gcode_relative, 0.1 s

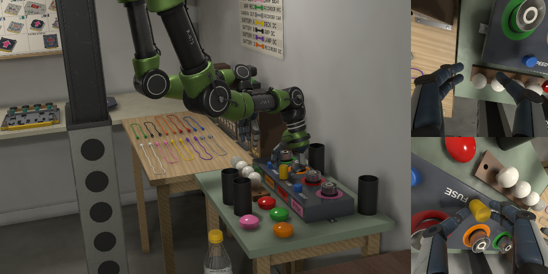R 490 -5 93, -22 29 -93, -57 74 37, 34, tips 0 -26 145, 12 25 147, -12 26 146. L 456 228 127, 0 0 -100, 11 -99 0, 57, tips 0 37 146, 12 -36 146, -12 -36 147. Base. Camera -149 -1471 713, 24 92 -30, 96 -27 -6

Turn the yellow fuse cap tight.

T1 G91 G1 X0.0 Y0.0 Z0.0 A0.0 B0.0 C0.0 S24.6
T2 G91 G1 X0.0 Y0.0 Z0.0 A0.0 B0.0 C0.0 S57.2
